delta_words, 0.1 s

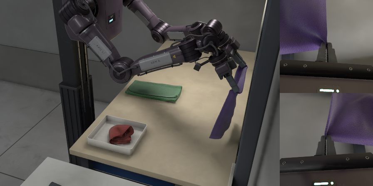R 367 603 1071, 53 81 -24, 24 13 96, 3. L 456 606 1298, 69 71 -17, 43 -20 88, 3. Base. Camera 1737, 0 50 86, 100 0 0

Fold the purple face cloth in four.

R left 1 down 1 near 2 tipaway 0 close 3 L near 2 tipaway 0 close 3 B500500499
